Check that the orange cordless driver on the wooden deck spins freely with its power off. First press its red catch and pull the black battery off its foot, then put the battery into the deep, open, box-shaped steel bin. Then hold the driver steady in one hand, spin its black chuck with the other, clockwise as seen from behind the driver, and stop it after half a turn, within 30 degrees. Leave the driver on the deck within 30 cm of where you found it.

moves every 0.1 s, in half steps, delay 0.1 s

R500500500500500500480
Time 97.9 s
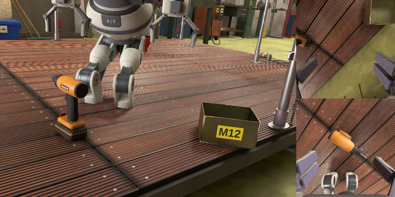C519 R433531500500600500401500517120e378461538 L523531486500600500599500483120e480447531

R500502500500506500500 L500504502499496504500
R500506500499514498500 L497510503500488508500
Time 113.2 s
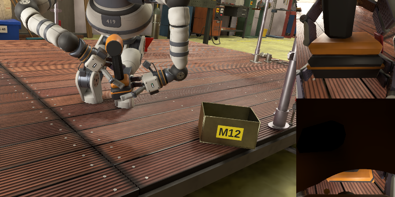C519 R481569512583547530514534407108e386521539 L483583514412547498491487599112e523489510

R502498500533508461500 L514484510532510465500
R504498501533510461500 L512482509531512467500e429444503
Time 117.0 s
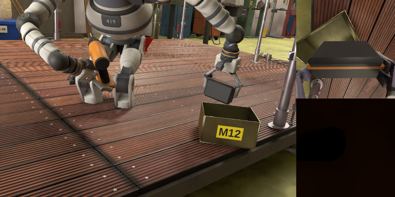C519 R464578539566539564539555426108e382531547 L583577526501598520419490557112e526480511

R498498501 L553586520496488484500
R498496500500500502500 L530608512497494489500
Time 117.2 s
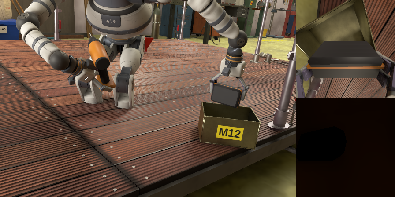C519 R464579540565540565539555426108e382530547 L591587529507598519415496552112e533489512

L513614505
L503608503
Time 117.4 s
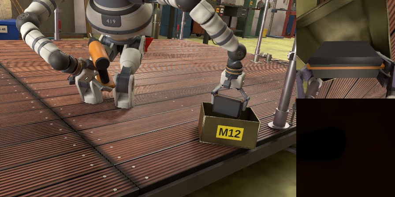C519 R464578540565540565539556427108e382530547 L592596530509598518414498551112e535494513

L500594502e512580524
L498564500e506558518
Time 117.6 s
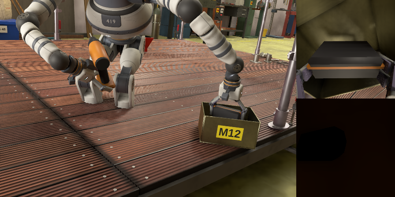C519 R464578540565540565539556427108e382530547 L593608530509598519414499551112e538503515

L499540498
L499520498
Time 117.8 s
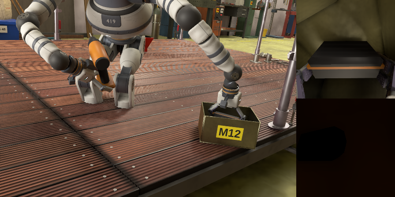C519 R464578540565540565539556427108e382530547 L593615530510598518414499551112e538511518

L498508500
hold
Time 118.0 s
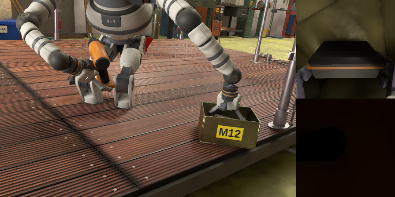C519 R464578540565540565539556427108e382530547 L593616530510598518414499551112e539512519

L500500500
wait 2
L500504500500500500510
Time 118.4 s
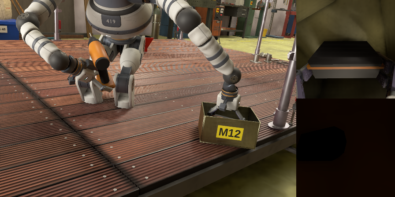C519 R464578540565540565539556427108e382530547 L593616530510598518414499551112e539512519

hold
hold
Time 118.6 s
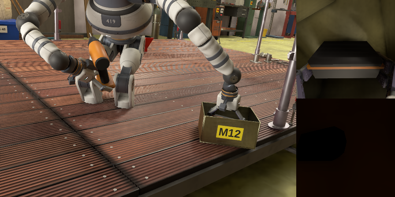C519 R464578540565540565539556427108e382530547 L593616530510598518414499551112e538512519

hold
hold
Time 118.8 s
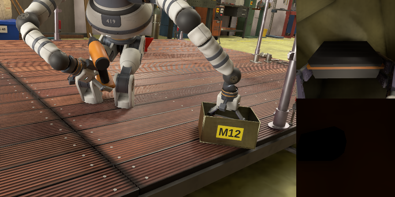C519 R464578540565540565539556427108e382530547 L592616530510598518414499551120e538513519

hold
L500496500
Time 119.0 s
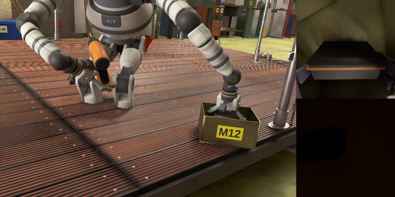C519 R464578540565540565539556427108e382530547 L593616530510598518414499551120e539513519

L500492500
L499476498
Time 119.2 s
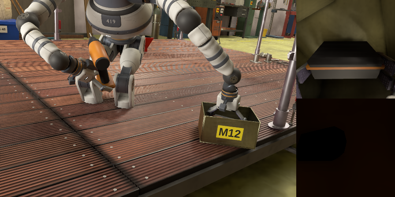C519 R464578540565540565539556427108e382530547 L592616530510598518414499551120e539512519

L497452495
L489424493501504502500
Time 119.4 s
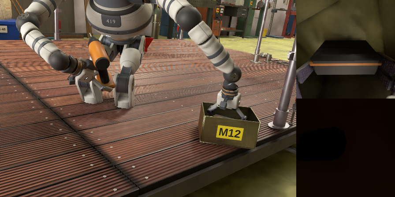C519 R464578540565540565539556427108e382530547 L592611529510598518414500551120e538508517

L477402492505510505500
R502498499 L453396490509524513500e452416471
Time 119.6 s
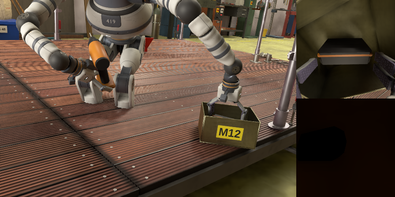C519 R464578540565539565539556427108e382530547 L591604529509598518415498553120e537504515

R504498499 L428406490513538520500e438426476
R512500501498498501500 L411422492516550525500e432436483
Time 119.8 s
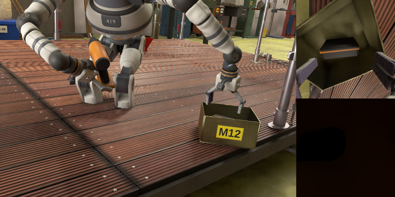C519 R464579540565539565539556427108e382531547 L585593528507598520421493561120e532494512

R520502501 L401432493519556532500e428444490
R528504503498498501500 L399444493518556534500
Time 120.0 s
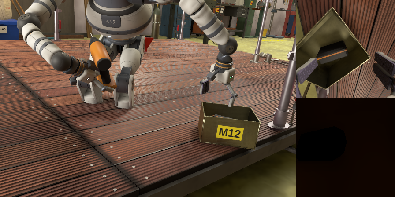C519 R466579541564539566540556427108e383531547 L576585527502597524435483574120e525486510

R532506504496498501500 L396446494515558537500
R533508506496498501500 L396448494513556538500
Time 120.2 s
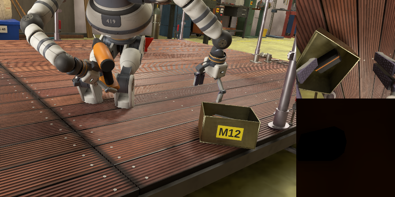C519 R470580541564540566541556428108e388532546 L562578526495595531460469587120e515478510

R535506507498498501500 L395448492512556540500
R536506505498496501500 L397450492510554542500e449458512
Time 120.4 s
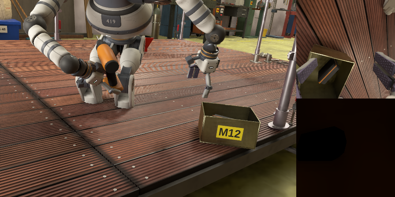C519 R472581542563540567541555428108e389532546 L554574525491593535477464590120e512475510

R536506503 L396450494508554543500e455460515
R536506505498498501500 L396452494505552545500e465460516
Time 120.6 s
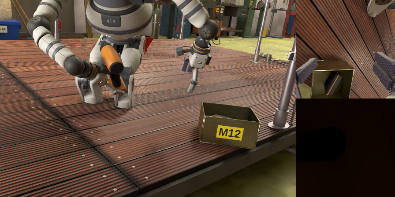C519 R476582542562539568543556429108e394533545 L543568524485590540501460591120e506470512

R536506505498498501500 L396452494505552547500e466460518
R536506505496496501500 L397454492502550548500
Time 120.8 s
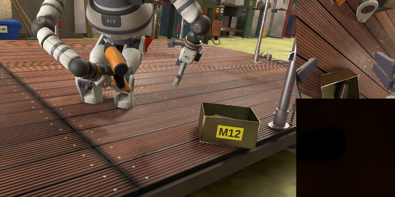C519 R480583543561539569543556429108e398533545 L533563523479587545525460588120e502466514

R534508505 L395454492502550550500
R532506504496498501500 L397454492499548551500
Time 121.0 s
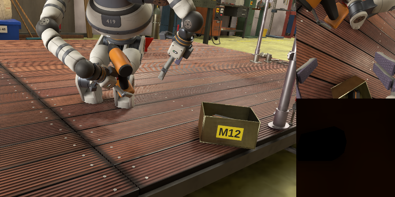C519 R484584544560540569545555430108e402534545 L522559522474583549547466582120e498462516

R528504503498498501500 L397456492497546553500
R522502502 L395464498495542552500
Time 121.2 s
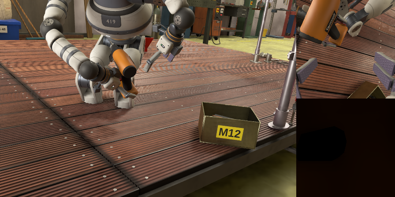C519 R488585545559540570545555430108e406534545 L511554522469578554566477572120e496458518

R515500500 L391478507493540552500e489486510
R506500500496500499500 L404498521494530542500
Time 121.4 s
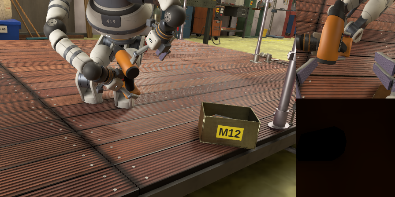C519 R490586545559540570545556430108e410534545 L497550522463572558581495558120e495454520

L430522534497518526500
L456534536499506512500
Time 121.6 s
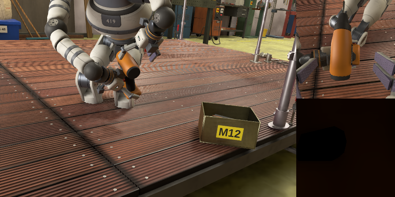C519 R490586545559540570546555430108e411534545 L489552525460569560586504552120e493455520

L474532528
L487520519
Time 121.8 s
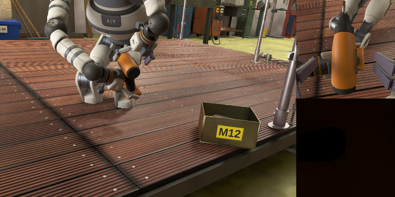C519 R490586545559540570546555430108e411534545 L487555528459568561586506551120e493456520

L493510511
L497504505
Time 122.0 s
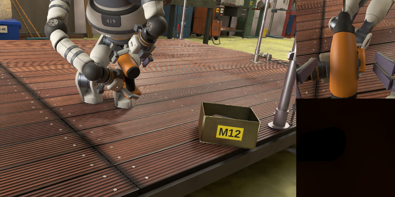C519 R490586545559540570546555430108e410534545 L486557530459568560586506551120e492457519

hold
hold
